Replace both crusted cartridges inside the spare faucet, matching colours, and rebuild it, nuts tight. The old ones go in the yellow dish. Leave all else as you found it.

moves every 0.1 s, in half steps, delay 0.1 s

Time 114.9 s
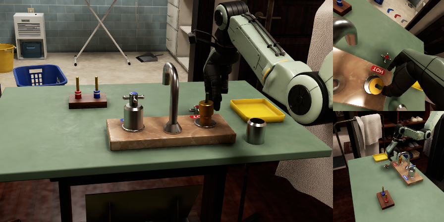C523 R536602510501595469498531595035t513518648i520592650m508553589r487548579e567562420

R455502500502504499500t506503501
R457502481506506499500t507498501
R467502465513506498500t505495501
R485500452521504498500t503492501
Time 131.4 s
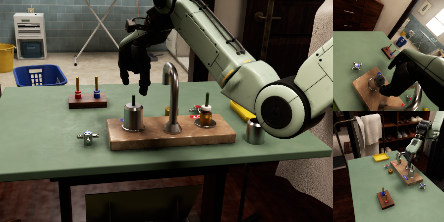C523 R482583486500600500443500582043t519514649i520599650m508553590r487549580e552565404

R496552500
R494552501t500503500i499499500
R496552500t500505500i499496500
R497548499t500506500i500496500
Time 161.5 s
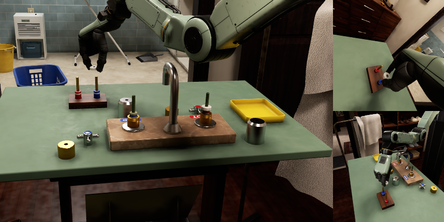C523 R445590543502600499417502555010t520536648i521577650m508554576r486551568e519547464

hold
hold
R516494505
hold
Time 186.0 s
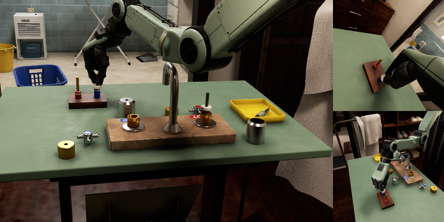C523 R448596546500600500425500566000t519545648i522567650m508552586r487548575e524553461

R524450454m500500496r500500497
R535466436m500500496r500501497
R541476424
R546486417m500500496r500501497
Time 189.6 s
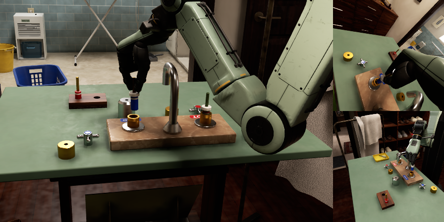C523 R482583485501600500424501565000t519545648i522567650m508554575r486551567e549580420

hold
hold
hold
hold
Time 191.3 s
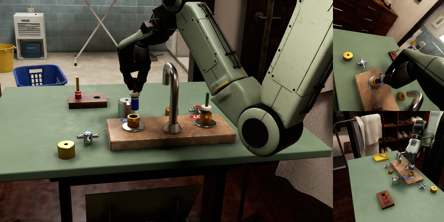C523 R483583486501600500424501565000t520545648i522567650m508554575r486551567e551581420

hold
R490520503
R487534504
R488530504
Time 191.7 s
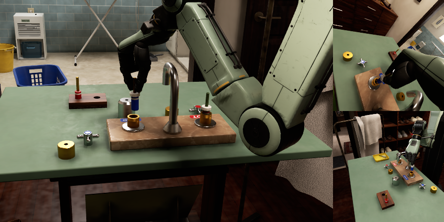C523 R482585486501600500424501565000t520545648i522567650m508554575r486551567e551581419

R492520502
R494516501
R494516501
R494512501
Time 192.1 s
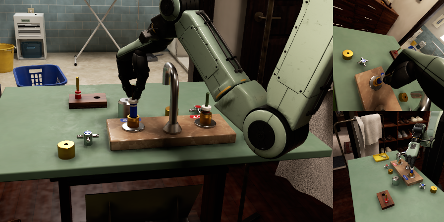C523 R482588486501600500424501565000t520545648i522567650m508554575r486551567e552581418

hold
hold
hold
hold
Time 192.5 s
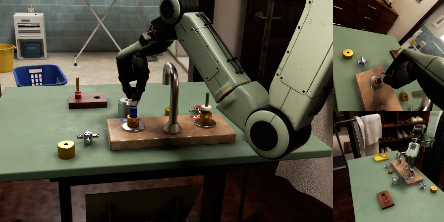C523 R482589486501600500424500565000t520545648i522567650m508554575r486551567e552581418

R493506499
hold
hold
hold
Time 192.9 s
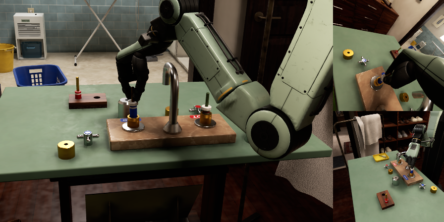C523 R482589486501600500424500565000t520545648i522567650m508554575r486551567e552581418

R496518502
R499530498
R500528500
R496518502t501507498i501493498
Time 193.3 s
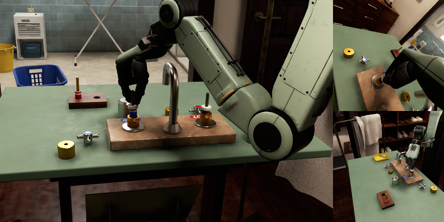C523 R482593485501600500424501565000t520545648i522567650m508554575r486551567e553582416

R496514502t500502499i500498499
Rt500499500i500501500
hold
Ri500501500
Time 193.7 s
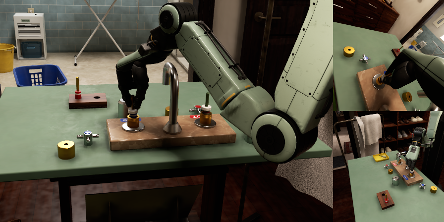C523 R482594485501600500424500565000t519543648i522569650m508554575r486551567e554582415

Rt501499500
Rt500497500i499503500
Rt500492500i499507500m500498503r500499503
R496506502t500493500i499507500m500499505r500497507
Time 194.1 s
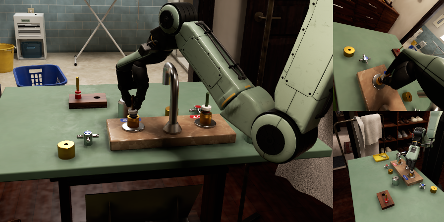C523 R482594485501600500424500565002t520541648i521571650m508554575r486551567e554582415

Rt500496500m500499510r500497508
R496500502t499500500i500501500r500498507
R496474502t500498500i500503500m500500504r500500505
R497448504t500494500i499506500m500500503r500500504
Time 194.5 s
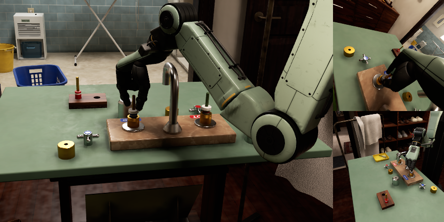C523 R482593485501600500424501565009t519536648i521577650m508552585r487548576e553582416

R497438504t500492500i499508500
R496436506m499500503
R500434513m499500503
R504434522
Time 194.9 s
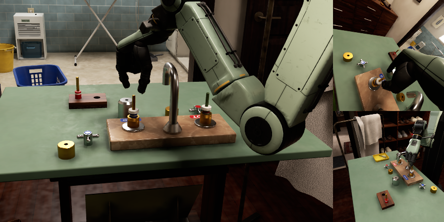C523 R482578486500600500424500565020t519529648i520584650m508552588r487548579e546579423

R511438539t500499500m500500501
R522448558
R531470576
R538490586
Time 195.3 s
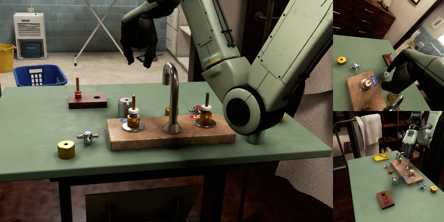C523 R487565496501600500424500565021t519528648i520585650m508552590r487548579e541574436

R550504587
R563512578
R581514547
R593516512
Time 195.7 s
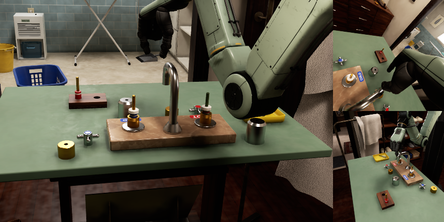C523 R499566513501600500424501565022t519528648i520585650m508552590r487548579e548573443

R593516476
R588516452
R581524442
R571536440
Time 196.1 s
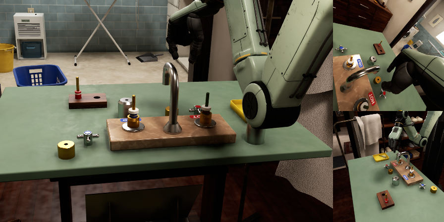C523 R520569507500600501424500565022t519528648i520585650m508552590r487548579e559579433

R554558451
R531574464
R506552481
hold
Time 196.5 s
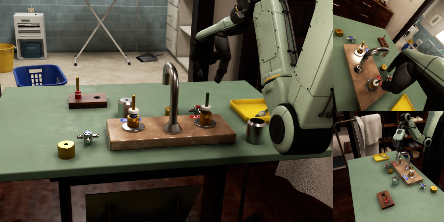C523 R534580497500600500424500565022t519528648i520585650m508552590r487548579e564583417

hold
R472508503
hold
hold
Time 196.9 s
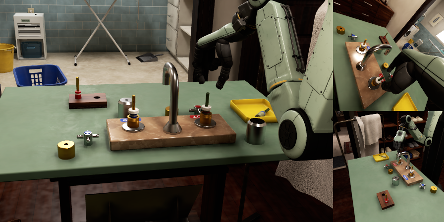C523 R531581496501600501424500565022t519528648i520585650m508552590r487548579e563583417

R502504504
hold
hold
hold
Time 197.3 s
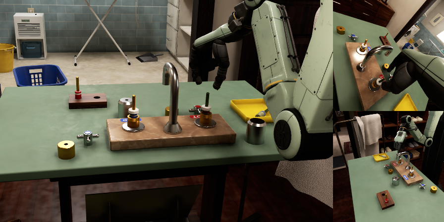C523 R531581496501600500424501565022t519528648i520585650m508552590r487548579e564583417

hold
hold
hold
hold
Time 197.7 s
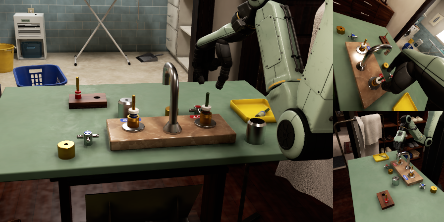C523 R533581496500600500424500565022t519528648i520585650m508552590r487548579e563583417

hold
hold
hold
hold
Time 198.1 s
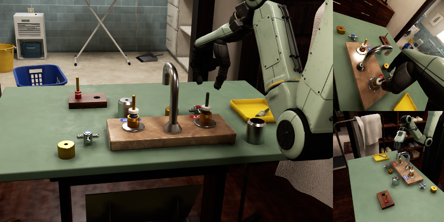C523 R531581496501600501424500565022t519528648i520585650m508552590r487548579e563583417

hold
hold
hold
hold
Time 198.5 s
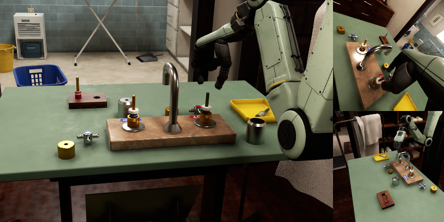C523 R532581496501600501424500565022t519528648i520585650m508552590r487548579e563583417

hold
hold
R496510504
R496528504
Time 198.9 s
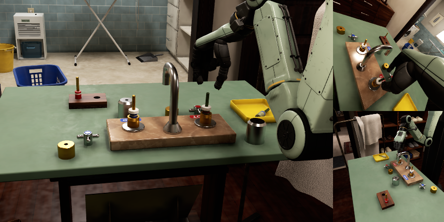C523 R532581496501600501424500565022t519528648i520585650m508552590r487548579e563583416

R494546505498502501500
R495554507
R496556506498502501500t500501500i500497499
R496554504
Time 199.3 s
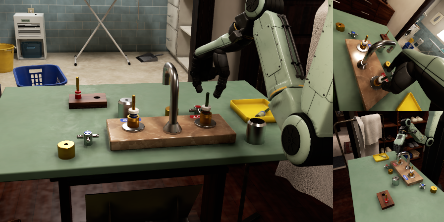C523 R532590497500600500425500566022t519528648i520585650m508552590r487548579e565583410

R496552504t501505499i501494499m500500498r500501499
R496538504t500501500i499500500m500501500r500501500
R495520503t500503501i500498501m500500501r500500501
R495510503t500502501i500498501
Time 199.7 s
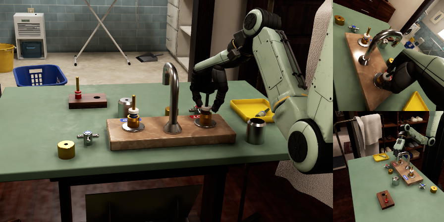C523 R532599497500600500425500566017t519530648i520582650m508552589r487549579e566584406

Rt500504500i500496500
Rt500506500i501494500
Ri501494500
Rt500504500i501495500
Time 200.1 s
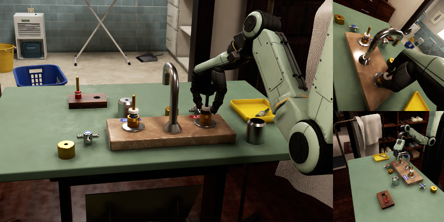C523 R532599497500600500425500566011t520534649i521578650m508552590r487548580e566584406

Rt500503499i500496499m500500499r500500499
Rt501507498i501493498m500500497r500500497
Rt501510497i501490497m500499496r500500496
R496500504m500500496r500500496
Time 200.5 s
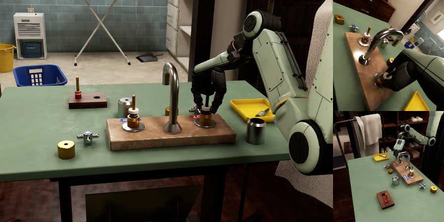C523 R532599497500600500425500566010t520535649i521576650m508552588r487548578e566584406

R496478504t501512497i501489497m500500496r500500496
R495456503m500500496r500500497
R495446503m500500496r500500497
R496446504m500500496r500501497
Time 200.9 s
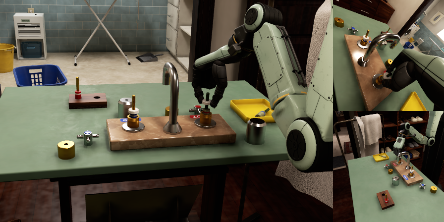C523 R532592497500600500425500566009t520536649i521576650m508552583r487548574e565583411

R494446505
R494450505t501511497m500500496r500501497
R495472503
Rm500501497r500501497
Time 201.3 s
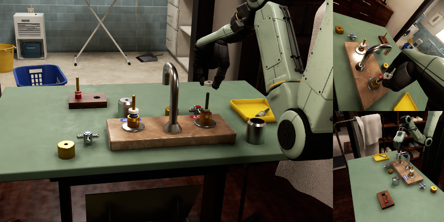C523 R532579497500600500425500566009t520536649i521576650m508552578r487549570e563582419

hold
R494506505
Rm500501499r500502499 B501500500
B508500500
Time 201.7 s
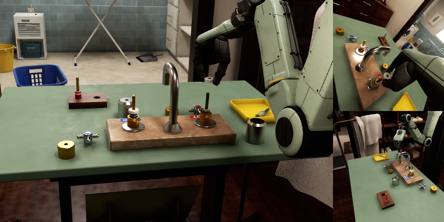C523 R532579497500600500425500566010t520536649i521576650m508553576r487550568e563582419

B517500500
B521500498
B515500497
hold
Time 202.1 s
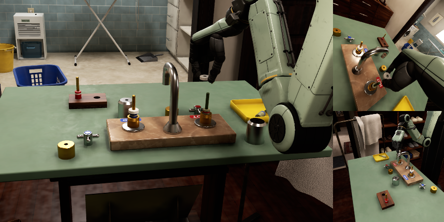C523 R528579503500600500425500566010t520536649i521576650m508554576r487552567e559582425

hold
hold
hold
hold
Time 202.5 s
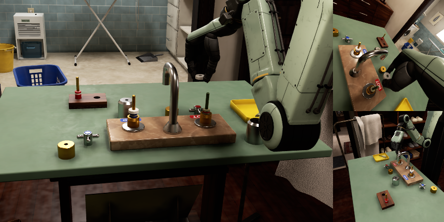C523 R527579503501600500425501566010t520536649i521576650m508554576r487552567e560582425

hold
hold
hold
hold
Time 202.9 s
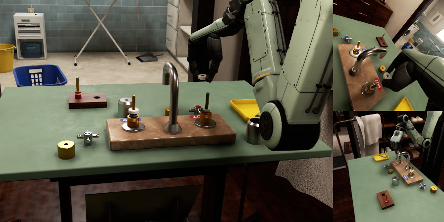C523 R529579503500600500425500566010t520536649i521576650m508554576r487552567e560582425

hold
R447508524
R405512547
R387516560501500497500
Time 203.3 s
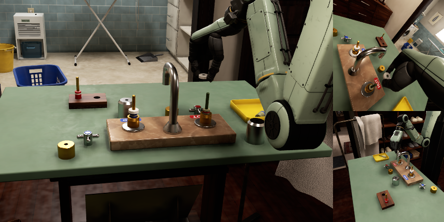C523 R524579506500600500425500566010t520536649i521576650m508554576r487552567e556581430

R391516563
R400514560
R408512559
R411510555
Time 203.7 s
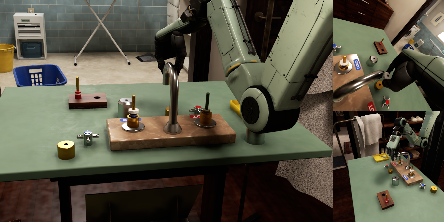C523 R500582519502600500424502566010t520536649i521576650m508554576r487552567e546577441

R411510555
R410510553
R409510550
R406508544
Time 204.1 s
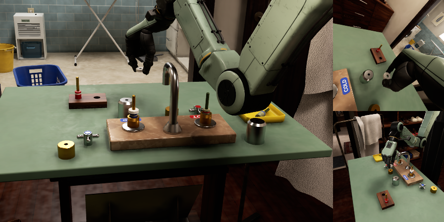C523 R478584529502600500425502566010t520536649i521576650m508554576r487552567e536570451

R406508540
R403510534
R401510531
R401508529
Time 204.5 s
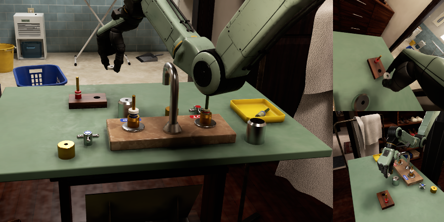C523 R455586537502600499425502566010t520536648i521576650m508554576r487552567e524561458

R403508525
R418516523
R438522519
R470514512
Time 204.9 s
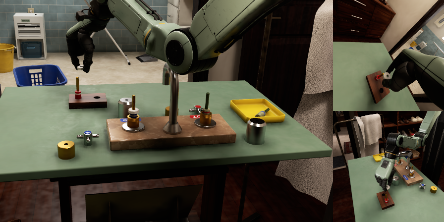C523 R433589541502600499425502566010t520536648i521576650m508554576r487552567e513552463

R495504507
hold
R498506501
hold
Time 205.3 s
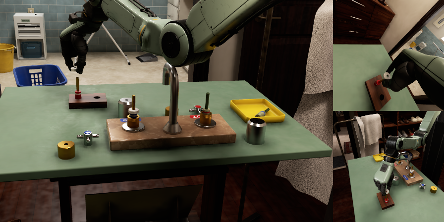C523 R431590542501600500425500566010t520536648i521576650m508554576r487552567e513551464

hold
hold
hold
hold
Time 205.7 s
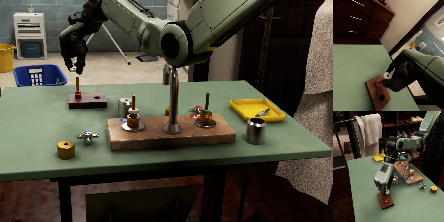C523 R431590543501600500425500566010t520536648i521576650m508554576r487552567e513551464

R503520501
R508534503
R508528503
R503516501
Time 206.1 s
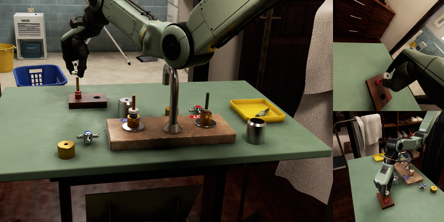C523 R433594543501600500425501566010t520536648i521576650m508554576r487552567e514553463

R498512501
R497512499
hold
hold
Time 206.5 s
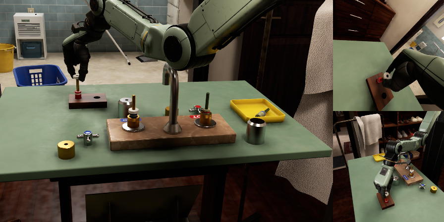C523 R433596543501600500425500566010t520536648i521576650m508554576r487552567e515553463

hold
R498520501
R498538501
R500546500
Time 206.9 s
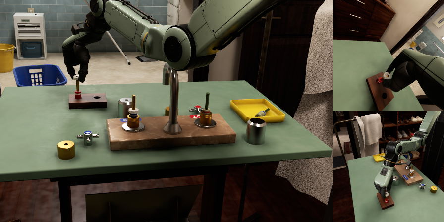C523 R433599543501600500425501566010t520536648i521576650m508554576r487552567e515553463

R500542500
R498530501
R498518501t500508499i501491498
R499512498t500503499i500497499
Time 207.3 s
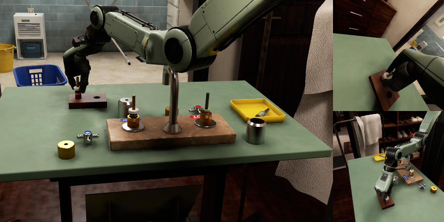C523 R433606543501600500425500566010t520536649i521576650m508554576r487552567e515554462

R499510498t500499500i500501500
hold
Rt500499500i500501500
Rt500499500
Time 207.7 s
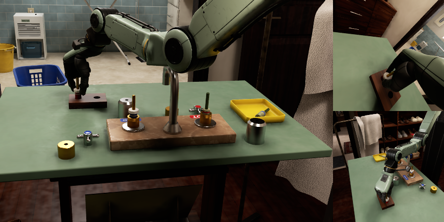C523 R433607543501600500425500566013t519534649i520578651m508554576r487552567e515554462

Rt500497500i499503500
Rt500494500i499507499m500499503r500498504
Rt500494500m500500505r500497507
Rm500498509r500497508
Ri500501500m500499509r500499507
Rm500498505r500499505
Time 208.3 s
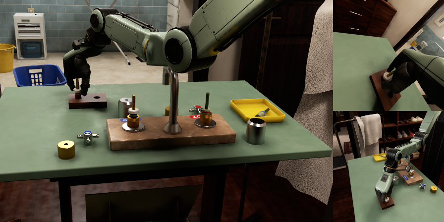C523 R433607543501600500425500566022t519528649i520585650m508552583r487549575e515554462

R498498501m500500503r500500504
R498480501m500500503
R500462500
R500454500m500501502
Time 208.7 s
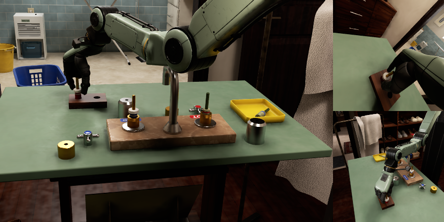C523 R433604543500600500425500566022t519527649i520585650m508551588r487549579e515554462

R500454500
R497454499
R497458499
R498474501
